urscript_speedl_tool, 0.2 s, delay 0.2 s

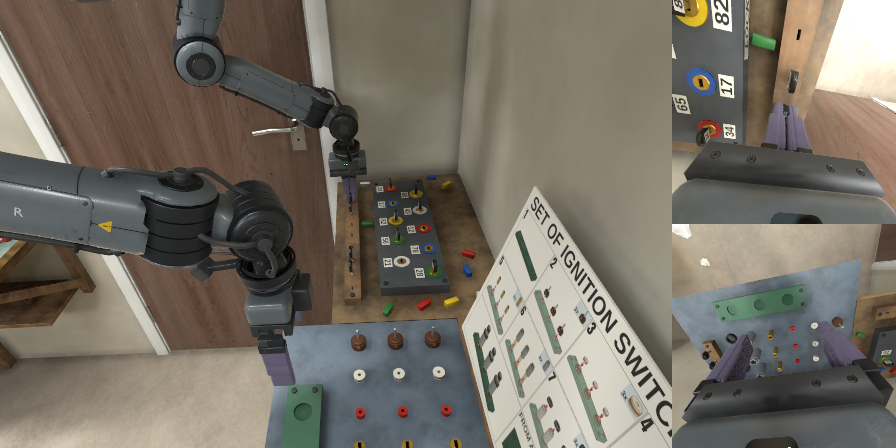R -113 467 369, 0 100 0, 2 0 100, 94. L -23 626 974, 0 100 0, -100 0 2, 6. Base. Camera 652, -6 59 80, 99 10 0

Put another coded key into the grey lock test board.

speedl(in_tool([0.000, 0.000, 0.000, 0.00, 0.00, 0.00]), a=5) # right
rq_move(0) # right
speedl(in_tool([0.001, -0.005, -0.080, 0.00, 0.00, 0.00]), a=5) # left
rq_move(255) # left
set_base([0.000, 0.000, 0.00])
